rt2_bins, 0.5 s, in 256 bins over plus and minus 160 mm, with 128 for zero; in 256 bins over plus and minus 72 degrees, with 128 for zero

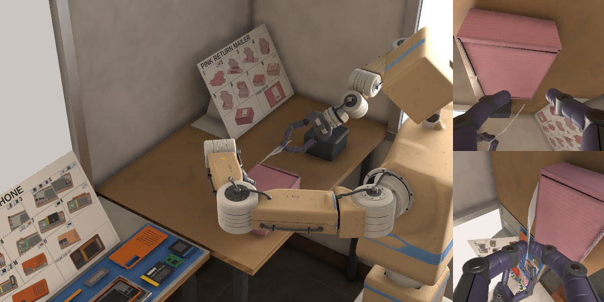R 459 -82 995, 63 52 -57, -65 -5 -76, 0, tips 0 -7 145, 0 4 145. L 498 114 955, 19 -61 -77, 96 29 0, 42, tips 0 29 146, 0 -29 147. Base. Camera -371 1386 2135, 48 -67 -57, -81 -58 0

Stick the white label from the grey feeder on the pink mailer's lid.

0 139 172 114 127 128 129 255 128 128 128 128 128 128 128 128 128 128 128 128 171 128 128 128 128 128 128 128 128 128
